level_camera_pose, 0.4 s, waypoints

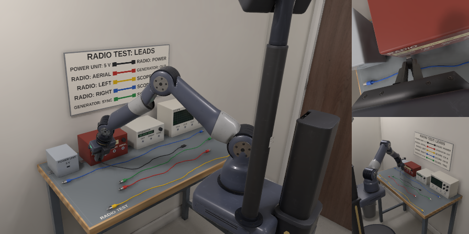R -336 691 1168, -30 90 33, 74 0 67, 15. Base. Camera 744, 1 37 93, 100 -4 0
R416673542470590533574500567015 B500500500

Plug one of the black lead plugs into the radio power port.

R414673545469588534574500567007
